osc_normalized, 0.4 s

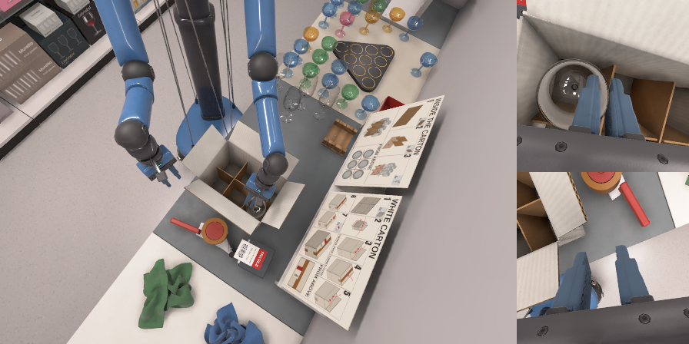R 638 -130 317, 25 18 -95, 58 -81 0, 30. L 731 122 203, 30 -37 -88, -63 -77 11, 12. Base. Camera 908 56 1105, -30 12 -94, 16 98 7

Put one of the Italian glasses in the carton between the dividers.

[0.000, 0.000, 0.000, 0.000, 0.000, 0.000, 0.37, 0.000, 0.001, -0.005, 0.000, 0.000, 0.000, 0.42, 0.000, 0.000, 0.000]
